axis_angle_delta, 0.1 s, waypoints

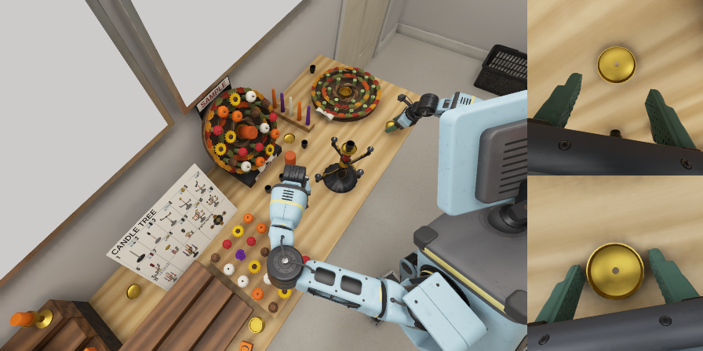R 627 -341 15, 40 15 -91, 33 -94 -1, 70. L 544 279 95, -1 0 -100, 43 90 0, 69. Base. Camera 200 515 1113, 44 -16 -88, -53 -84 -11

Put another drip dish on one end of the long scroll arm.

right position: 0.0 0.0 0.0; rotation: -0.77 0.15 -0.63 0.6; gripper: 3.1
left position: 0.1 -0.1 0.0; rotation: -0.19 0.27 -0.94 0.5
base: 0.0 0.0 0.0
